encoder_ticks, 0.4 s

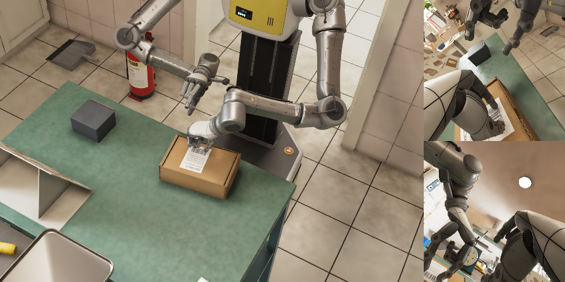R joints 38 39 -86 121 -60 -88 99, 538 -59 995, 88 9 -47, 47 5 88, 42, tips 12 11 134, 16 91 136, 7 47 80, -11 43 71. L joints 49 32 -45 102 73 -73 -23, 607 20 909, 0 0 -100, -7 100 0, 12, tips 15 -30 134, 17 -71 135, 7 -47 80, -11 -43 71. Torso joints 752. Base. Camera 1736 526 2362, -61 -25 -75, -43 90 5
2484,2494,1070,3420,1368,1045,3169,42,12,11,134,16,91,136,7,47,80,-11,43,71,2601,2408,1533,3209,2880,1217,1788,12,15,-30,134,17,-71,135,7,-47,80,-11,-43,71,752,0,0,2048

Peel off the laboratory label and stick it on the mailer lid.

2484,2493,1070,3419,1368,1045,3169,42,12,11,134,16,91,136,6,47,80,-11,44,71,2610,2415,1541,3220,2892,1205,1798,12,15,-31,134,17,-71,135,7,-47,80,-11,-43,71,752,0,0,2048
